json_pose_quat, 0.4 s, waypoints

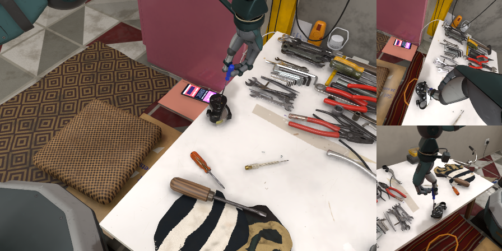R 662 -273 541, -47 21 -86, 78 -36 -52, 0, tips 28 42 123, 18 59 107, 4 48 120. Camera 80 -556 1086, 53 37 -76, 58 -82 0
{"arm": {"position": [0.662, -0.273, 0.541], "rotation": [0.226, -0.811, -0.520, 0.146], "gripper": 0.000, "thumb": [0.028, 0.042, 0.123], "index": [0.018, 0.059, 0.107], "middle": [0.004, 0.048, 0.120]}}

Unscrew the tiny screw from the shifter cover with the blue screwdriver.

{"arm": {"position": [0.663, -0.272, 0.539], "rotation": [0.202, -0.779, -0.571, 0.160], "thumb": [0.021, 0.045, 0.123], "middle": [0.004, 0.047, 0.120]}}
